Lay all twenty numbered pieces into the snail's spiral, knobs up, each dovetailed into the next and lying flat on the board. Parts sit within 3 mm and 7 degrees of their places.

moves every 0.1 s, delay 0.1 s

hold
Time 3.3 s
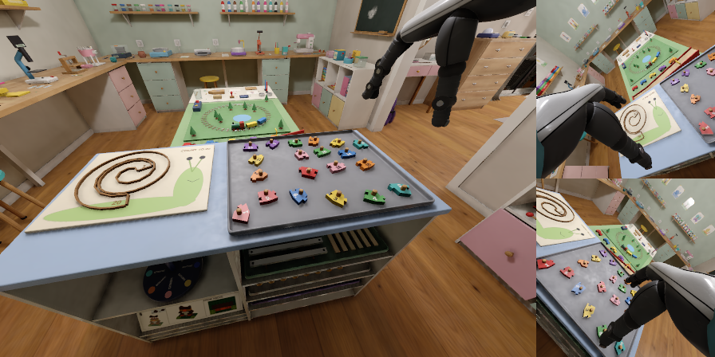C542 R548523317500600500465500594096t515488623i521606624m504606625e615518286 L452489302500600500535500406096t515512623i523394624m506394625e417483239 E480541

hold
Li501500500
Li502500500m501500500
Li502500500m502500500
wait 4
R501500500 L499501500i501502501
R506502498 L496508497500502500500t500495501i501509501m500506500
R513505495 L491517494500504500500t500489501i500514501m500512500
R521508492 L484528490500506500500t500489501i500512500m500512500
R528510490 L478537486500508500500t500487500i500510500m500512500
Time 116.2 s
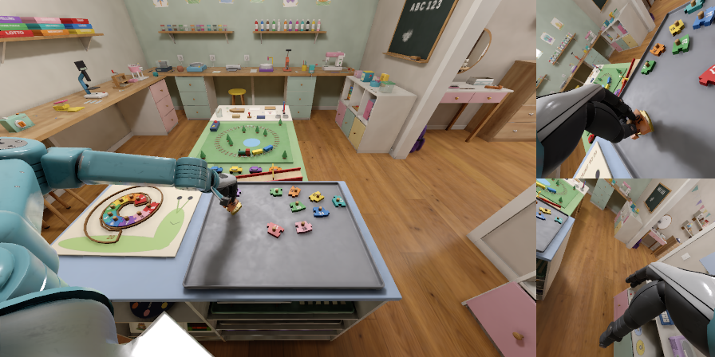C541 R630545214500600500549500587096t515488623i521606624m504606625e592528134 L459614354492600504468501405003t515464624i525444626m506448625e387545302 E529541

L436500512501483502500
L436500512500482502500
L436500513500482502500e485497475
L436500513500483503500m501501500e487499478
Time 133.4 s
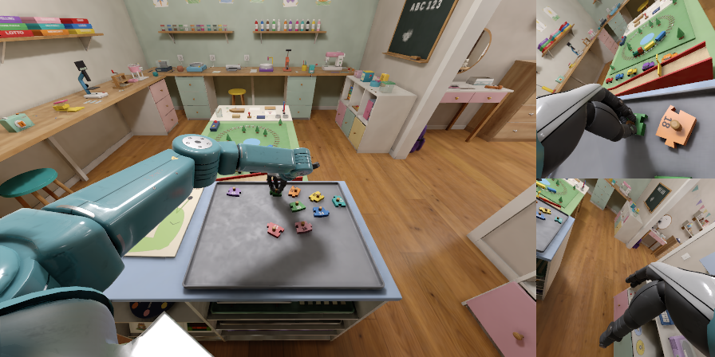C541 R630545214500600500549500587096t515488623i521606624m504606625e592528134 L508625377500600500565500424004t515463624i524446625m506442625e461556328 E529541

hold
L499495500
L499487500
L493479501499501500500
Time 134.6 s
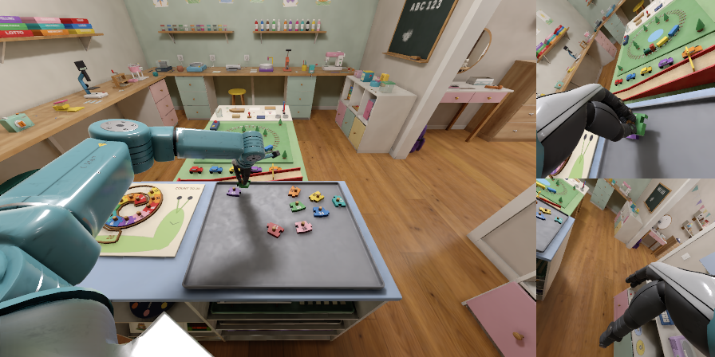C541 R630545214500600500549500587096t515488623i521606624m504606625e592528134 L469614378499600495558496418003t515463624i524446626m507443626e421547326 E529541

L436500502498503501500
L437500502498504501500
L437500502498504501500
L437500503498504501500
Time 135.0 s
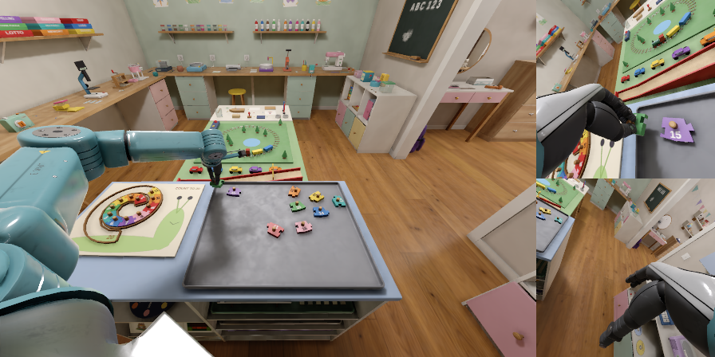C541 R630545214500600500549500587096t515488623i521606624m504606625e592528134 L446614379498600492554495416003t515463624i524446626m507443626e406546319 E529541

L437500503498504501500
L437500502498504501500
L436500502498503500500
L437500502499503500500
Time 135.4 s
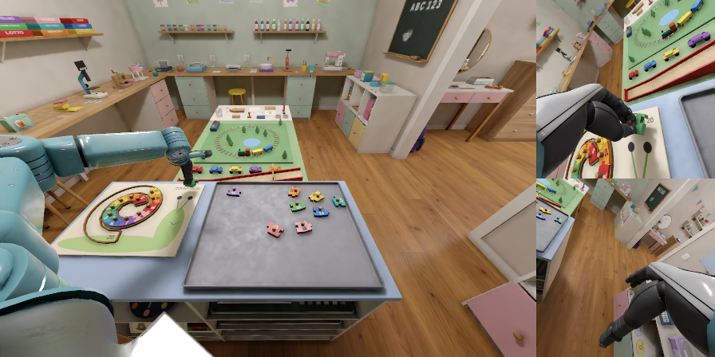C541 R630545214500600500549500587096t515488623i521606624m504606625e592528134 L416614380496599489548492413003t515463624i524446626m507443626e389545305 E529541

L437500503499504501500
L438500502498504501500
L441500502498503501500
L447501502499503501500
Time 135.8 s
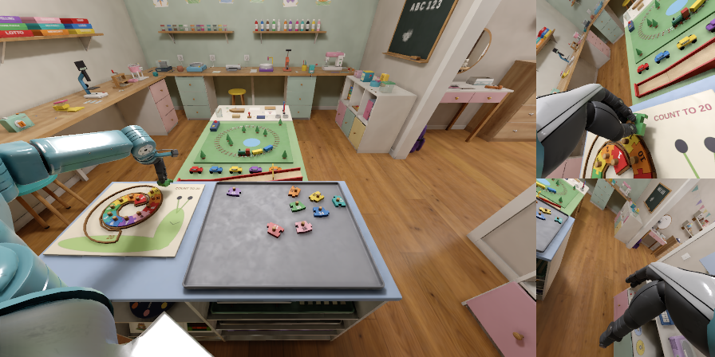C541 R630545214500600500549500587096t515488623i521606624m504606625e592528134 L393614380495599487544491411003t515463624i524446626m507443626e384544298 E529541

L456504502499503501500
L468508501498502501500
L482511501498501501500
L493510501
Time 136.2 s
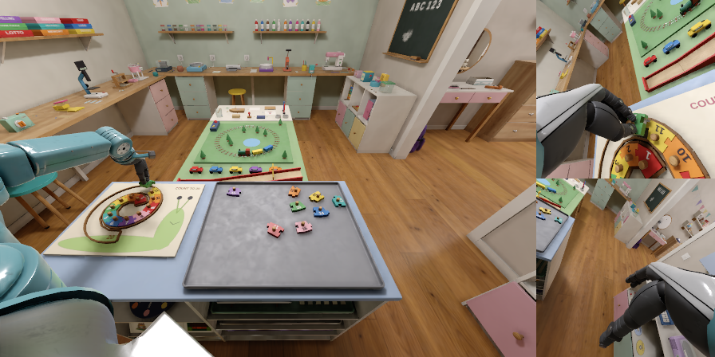C541 R630545214500600500549500587096t515488623i521606624m504606625e592528134 L377616381494599485541489410003t515463624i524446626m507443626e382544296 E529541

L498506500500500501500
hold
hold
hold
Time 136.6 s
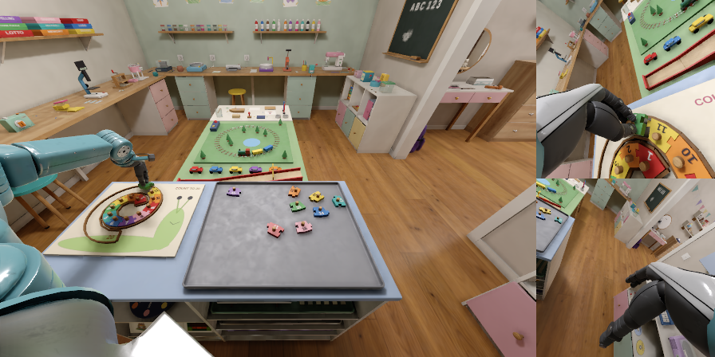C541 R630545214500600500549500587096t515488623i521606624m504606625e592528134 L375618381493599484541489410003t515463624i524446626m507443626e383544297 E529541

hold
L501502500500501501500
L501504500
L501505500
L501504500
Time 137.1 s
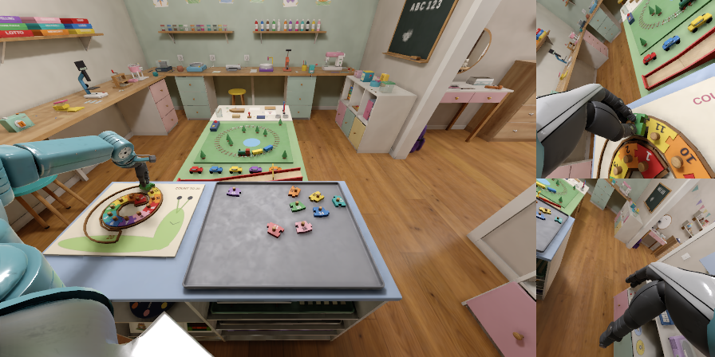C541 R630545214500600500549500587096t515488623i521606624m504606625e592528134 L376620381492598485541489409003t515463624i524446626m507443626e383545298 E529541

L502502499
L502501499500501500500
L500500499500502500500
L499500499500502500500
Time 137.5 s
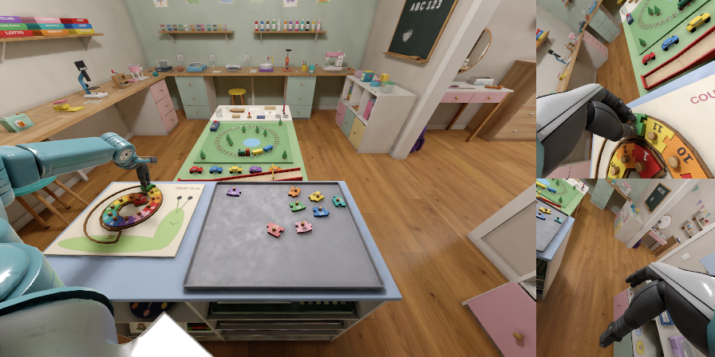C541 R630545214500600500549500587096t515488623i521606624m504606625e592528134 L376620381491598485539489409003t515463624i524446626m507443626e383545298 E529541

L499500498
L499501497
hold
L499502500t501493498m499505497
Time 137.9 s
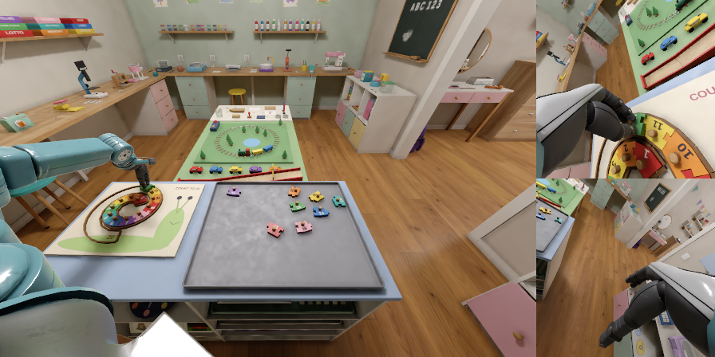C541 R630545214500600500549500587096t515488623i521606624m504606625e592528134 L376621380491598485539489408003t515463624i524446626m507443626e383544297 E529541

L499503500502500497500
L498504499504500495500
L498502499505500496500
L499501500504500498500
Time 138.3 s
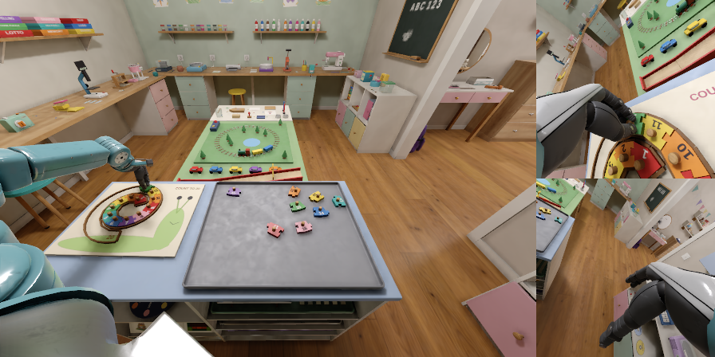C541 R630545214500600500549500587096t515488623i521606624m504606625e592528134 L375622380496599489538492408003t515463624i524447626m506444625e382544295 E529541

L500501500504500499500
L500502499505500499500
L499502499506500499500
L499503498506500498500
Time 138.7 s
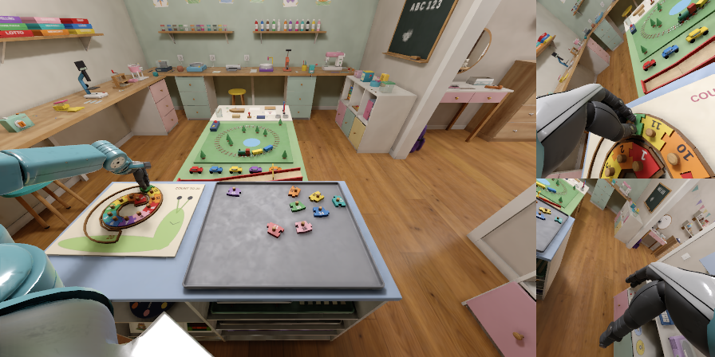C541 R630545214500600500549500587096t515488623i521606624m504606625e592528134 L375622380497600495538496408003t515463624i524447626m506444625e381544294 E529541

L500504498504500498500
L500505498502500499500
L500504499501500500500
hold
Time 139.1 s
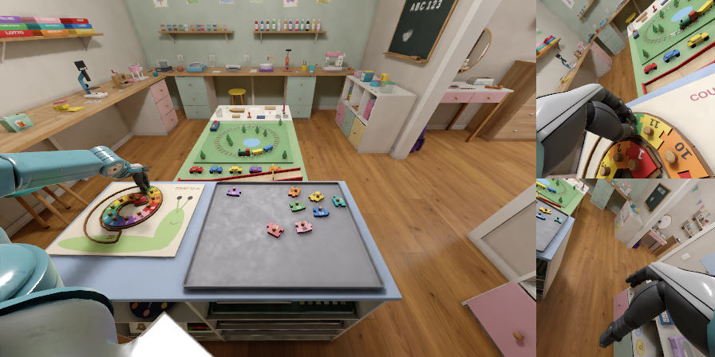C541 R630545214500600500549500587096t515488623i521606624m504606625e592528134 L375624379499600500538500407003t515463624i524447626m506444625e379543292 E529541

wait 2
L500500500t500497499i500501499m500502499
Lt500501500i500501500m500501500
L500499500i500499500m500499500
Lt500502500i500498500m500498500
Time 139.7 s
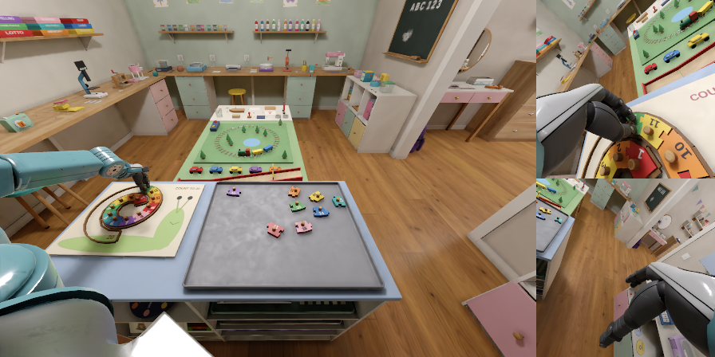C541 R630545214500600500549500587096t515488623i521606624m504606625e592528134 L375624379499600500538501407004t515464625i524446626m506443625e379543291 E529541

L500498500t500502500i500497500m500497500
L500496500t500503500i500497500m500497500
L501491500t500508500i500489500m500492500
L504485500500501500500t500506500m500494500
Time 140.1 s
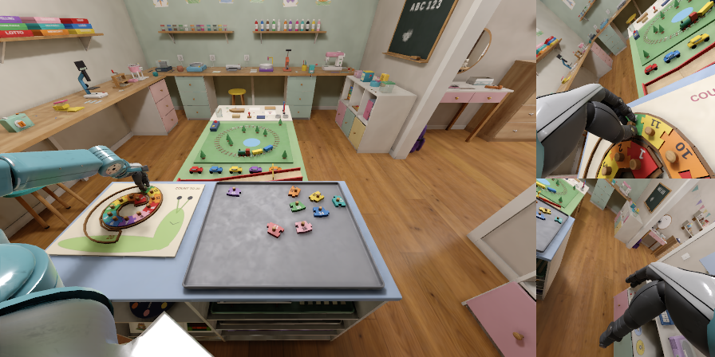C541 R630545214500600500549500587096t515488623i521606624m504606625e592528134 L375623379499600500538501407010t515467625i524443626m506440625e379543291 E529541

L516482499500503500500
L532483497500505500500
L550489496500508500500
L561496495500510500500
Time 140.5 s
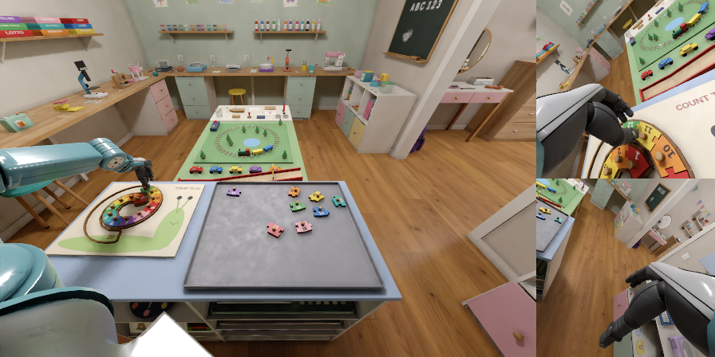C541 R630545214500600500549500587096t515488623i521606624m504606625e592528134 L385616379499600501533501406023t515472625i524434626m506435625e378542289 E529541

L567500495500511500500
L568501495499511500500
L568501495499511499500
L569500495500512499500
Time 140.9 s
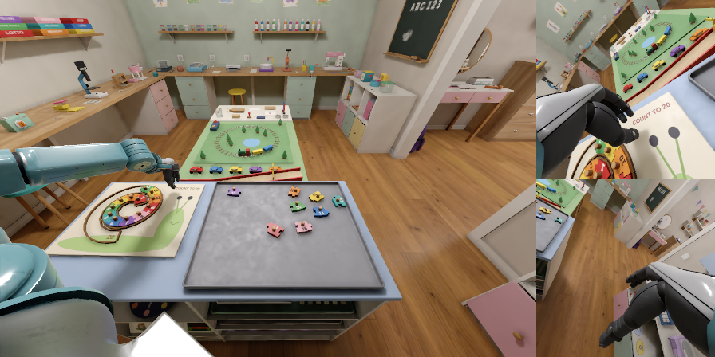C541 R630545214500600500549500587096t515488623i521606624m504606625e592528134 L412615376498600500518501402023t515472625i524434626m506435625e380542292 E529541

L569500495500512500500
L568500494500511500500
L568500494499511500500e524506529
L568500495499511499500
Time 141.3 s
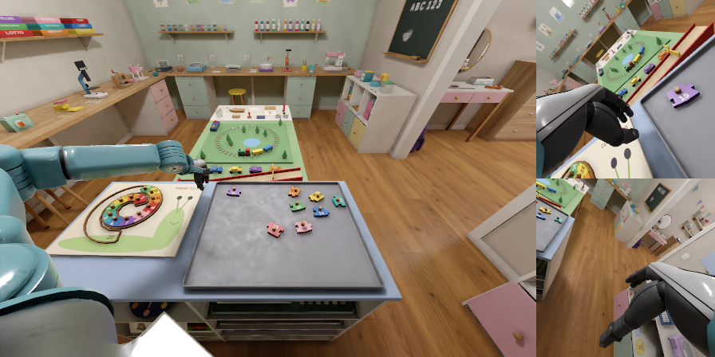C541 R630545214500600500549500587096t515488623i521606624m504606625e592528134 L441615374499600501502501400023t515472625i524434626m506435625e386546302 E529541

L568499496500511499500
L568501494500511500500
L568500494500512500500
L568500495500512500500
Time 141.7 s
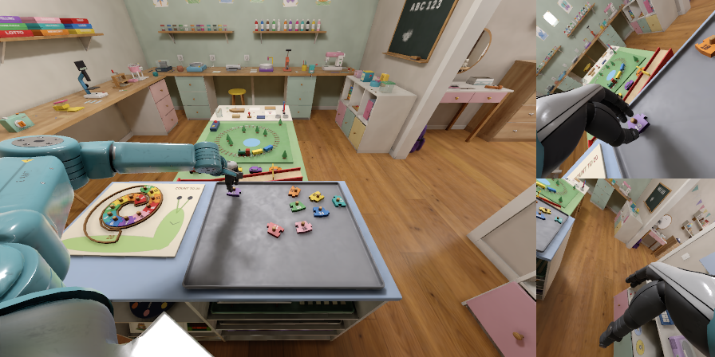C541 R630545214500600500549500587096t515488623i521606624m504606625e592528134 L473615372499600501483500401023t515472625i524434626m506435625e404550317 E529541

L568500495500511500500e545506524
L568500494500511499500e549504522
L568500495500511499500e550504518
L568500495500511499500e552506514
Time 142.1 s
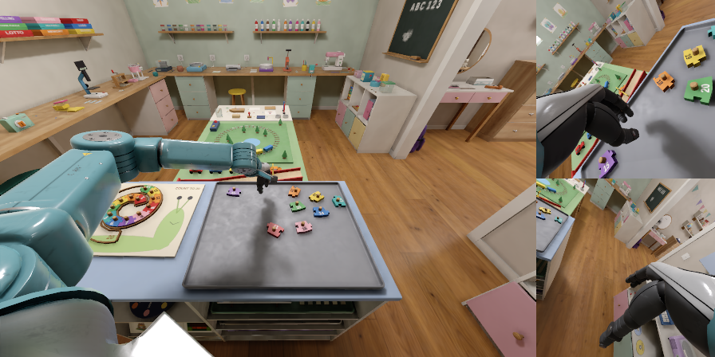C541 R630545214500600500549500587096t515488623i521606624m504606625e592528134 L497615370499600500470500405023t515472625i524434626m506435625e418552325 E529541

L568499495500511500500e555505510
L568500494500511500500e556504506
L568500494500512499500e558503502
L568500494501511499500e558503497
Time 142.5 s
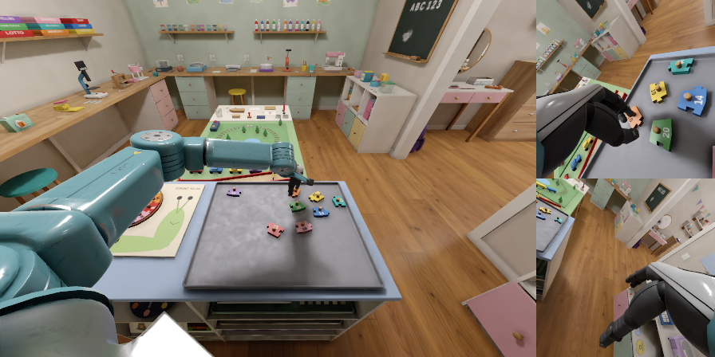C541 R630545214500600500549500587096t515488623i521606624m504606625e592528134 L529616367499600499453499412023t515472625i524434626m506435625e447554329 E529541

L567499495501511499500e559503492
L564500495500511500500e559503487
L556500496500509500500e554503483
L546501497501507499500e546503481
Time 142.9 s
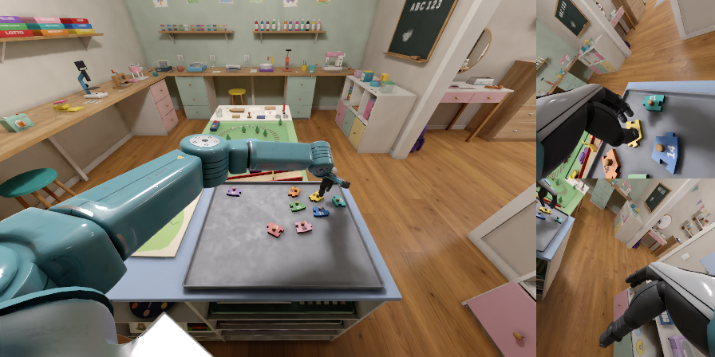C541 R629545214500600500549500587096t515488623i521606624m504606625e592528134 L556615365499600499440499420023t515472625i524434626m506435625e472555324 E529541

L531505498501505499500
L517509500501503499500
L507508501
hold
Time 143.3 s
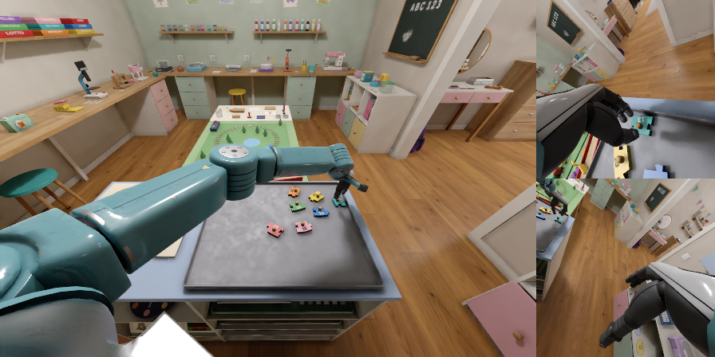C541 R630545214500600500549500587096t515488623i521606624m504606625e592528134 L565618365500600500436500423023t515472625i524434626m506435625e482557320 E529541

hold
hold
L501508501t500494500i500506500m501504500
L501516501
L501518500t500494500i500506500m500505500
